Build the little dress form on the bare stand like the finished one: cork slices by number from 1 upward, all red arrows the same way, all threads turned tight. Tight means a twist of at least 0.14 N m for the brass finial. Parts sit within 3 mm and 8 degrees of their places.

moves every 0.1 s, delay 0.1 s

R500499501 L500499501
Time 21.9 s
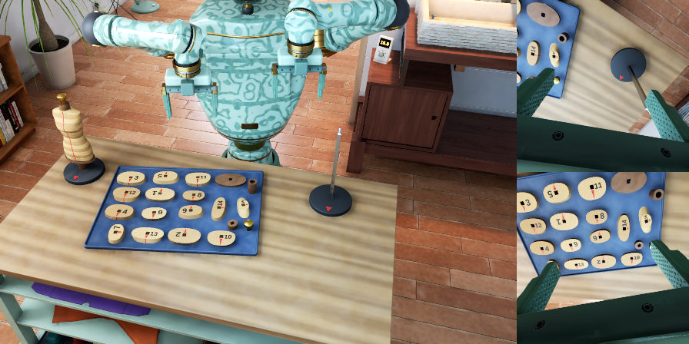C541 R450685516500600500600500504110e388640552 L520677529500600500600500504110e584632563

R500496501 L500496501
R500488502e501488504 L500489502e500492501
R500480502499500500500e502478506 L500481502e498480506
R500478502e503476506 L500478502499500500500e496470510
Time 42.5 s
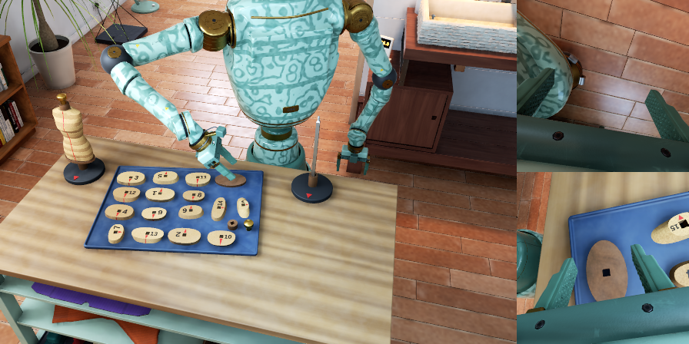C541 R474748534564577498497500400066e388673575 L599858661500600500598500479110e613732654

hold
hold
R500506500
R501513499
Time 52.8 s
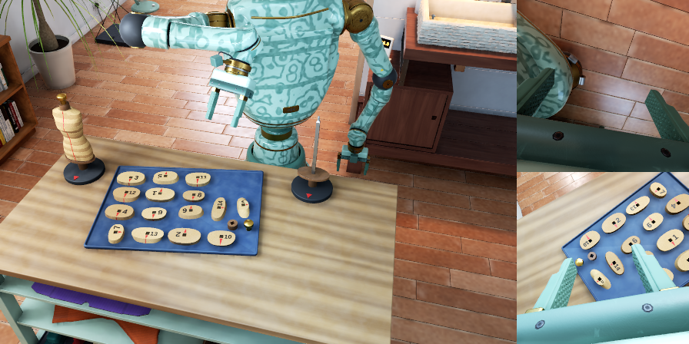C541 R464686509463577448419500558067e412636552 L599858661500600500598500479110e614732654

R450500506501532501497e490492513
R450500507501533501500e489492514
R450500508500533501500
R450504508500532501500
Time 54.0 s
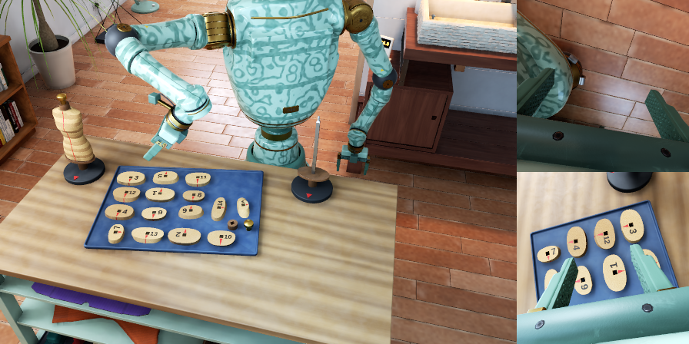C541 R417717515436576506509500600064e400653557 L599858661500600500598500479110e614732654

R501559500
R501548500500499499500
R501534500
R501519500
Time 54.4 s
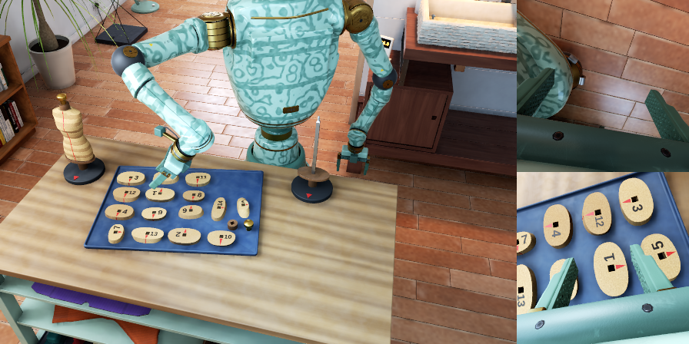C541 R417744516435576506509500600064e404666551 L599858661500600500598500479110e614732654

R501507500
hold
hold
R499501501
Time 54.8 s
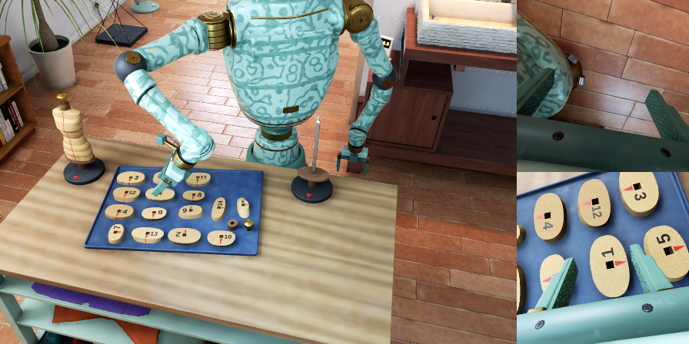C541 R417748516436576506509500600064e404667551 L599858661500600500598500479110e614732654

R498507501
R497513502
R498515502
R498515501500499500500
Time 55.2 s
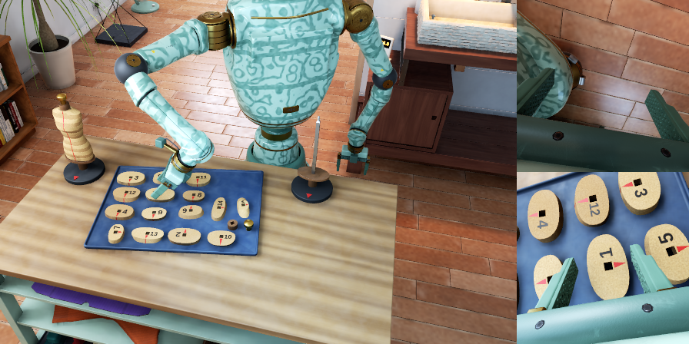C541 R416753516436577506509500600064e405670551 L599858661500600500598500479110e614732654

R499514501
R500512501
hold
R501501500
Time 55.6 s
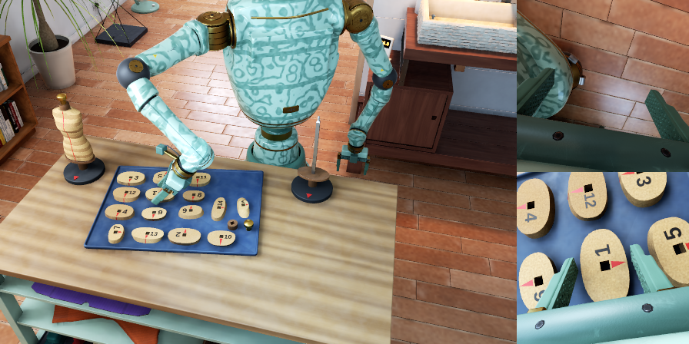C541 R416757517436576505508500600064e406672550 L599858661500600500598500479110e614732654

R500500500
R500500500500500500482
hold
hold
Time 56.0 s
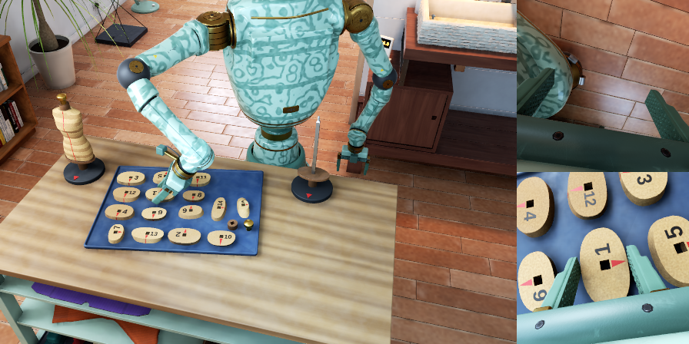C541 R416758516436577505508500600052e406672550 L599858661500600500598500479110e614732654

hold
hold
R500500501500500500494
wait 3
R500488500
R501474499500499500500e494483504
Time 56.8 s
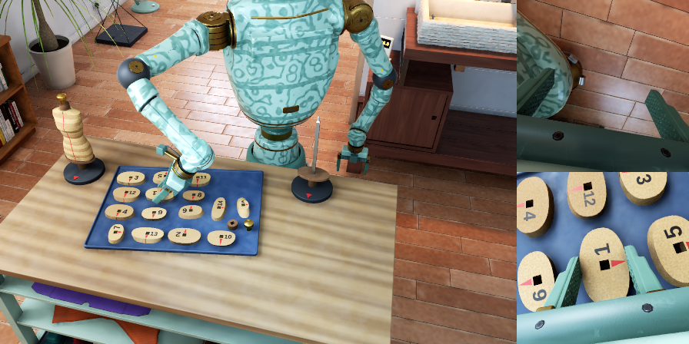C541 R416757517436576505508500600052e406672550 L599858661500600500598500479110e614732654

R506459498500495500500
R514451496500490500500
R526456491500481501500
R537465487500473501500
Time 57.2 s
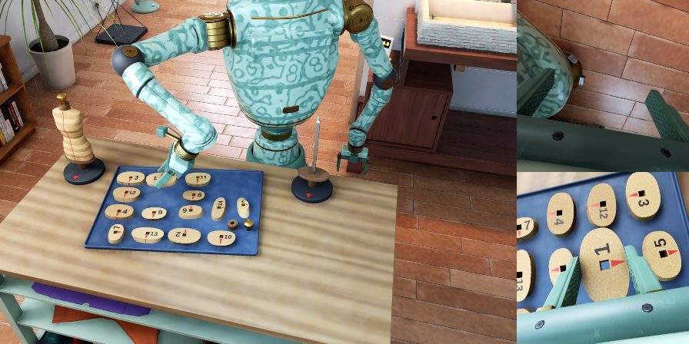C541 R421739515437577497496500600052e403664552 L599858661500600500598500479110e614732654

R542471486500469501500
R543473486500468500500
R542475486500469500500
R543475486500469500500
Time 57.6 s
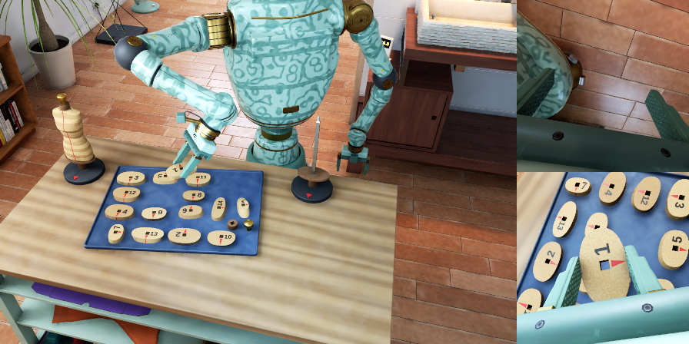C541 R442725508446577465446500584052e409654548 L599858661500600500598500479110e614732654

R543475487500468500500e509485497
R543475488500469500500e505484499
R542475490500469499500
R541475492500469499500
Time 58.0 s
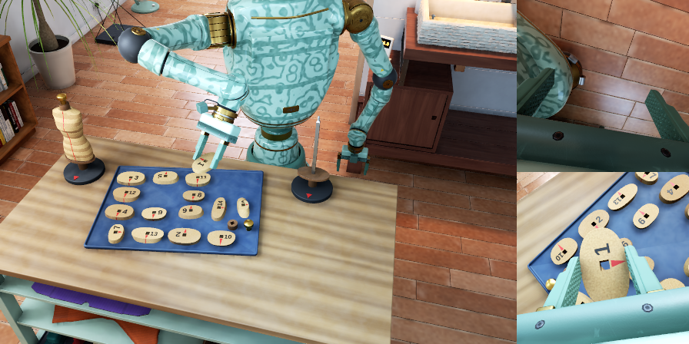C541 R459715503465576446416499554052e411649547 L599858661500600500598500479110e614732654

R540475494500469499500
R540475498500468500500
R539475502500468500500
R538475505500469499500
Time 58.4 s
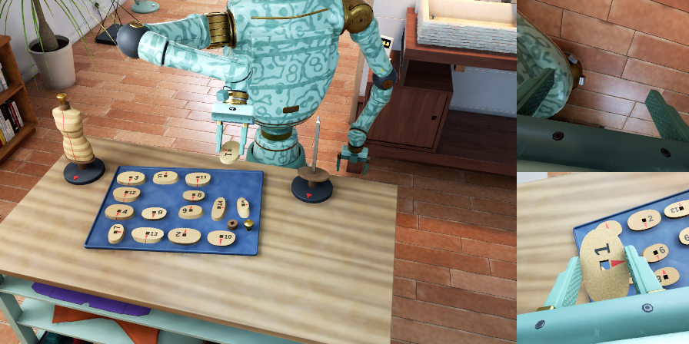C541 R477704501494577436400499508052e411646549 L599858661500600500598500479110e614732654

R536475511500469499500e494495507
R534475517500469499500e494494508
R532475524501469499500e493496508
R531475529501468499500e494498507
